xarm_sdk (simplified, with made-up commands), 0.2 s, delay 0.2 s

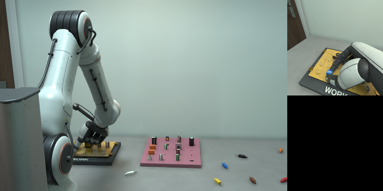R 664 131 52, -2 56 -83, 100 7 2, 0, tips 31 48 177, 30 82 178, 8 57 91, -14 53 83, -30 54 77. Base. Camera -658 -344 593, 96 14 -23, 13 -99 -3
arm.set_servo_cartesian([663.7, 130.6, 51.7, 178.5, -34.1, 95.1])
arm.set_gripper_position(0)
arm.move_thumb(30.9, 48.4, 176.9)
arm.move_index(30.1, 81.9, 177.6)
arm.move_middle(7.5, 57.4, 91.0)
arm.move_ring(-13.7, 53.5, 83.3)
arm.move_little(-30.2, 53.5, 77.3)
base.move(0.0, 0.0, 0.0)

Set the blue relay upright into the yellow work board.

arm.set_servo_cartesian([663.9, 132.7, 49.8, 177.6, -39.8, 95.4])
arm.set_gripper_position(4)
arm.move_thumb(31.7, 54.4, 175.3)
arm.move_index(29.7, 77.3, 176.2)
arm.move_middle(7.6, 57.5, 91.0)
arm.move_ring(-14.2, 53.6, 83.5)
arm.move_little(-29.2, 53.2, 77.6)
